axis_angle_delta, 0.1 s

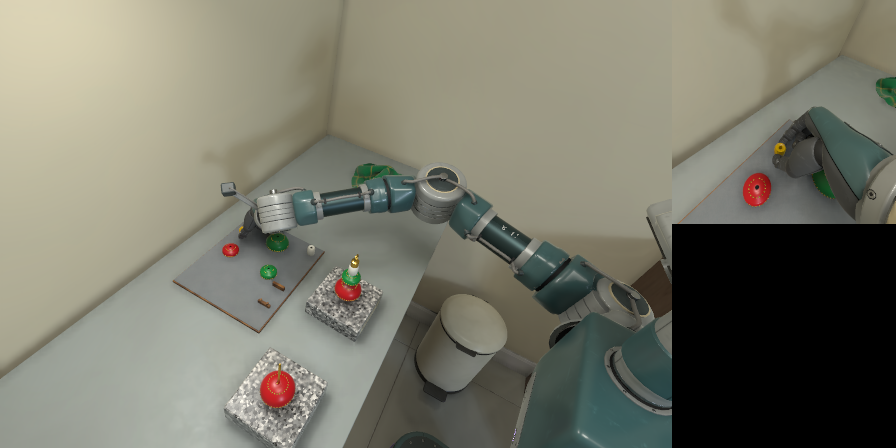R 769 -49 808, 40 22 -89, 49 -87 0, 7, tips 15 31 125, 15 62 126, 6 43 74, -10 40 66, -21 39 59. Camera 286 387 1429, 35 -66 -67, -81 -57 14

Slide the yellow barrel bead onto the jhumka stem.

position: 0.0 0.0 0.0; gripper: 0.0; thumb: 0.2 1.2 -0.4; index: 0.2 -1.1 -0.4; middle: 0.0 0.0 -0.3; ring: 0.0 0.0 -0.3; little: 0.0 0.0 -0.2
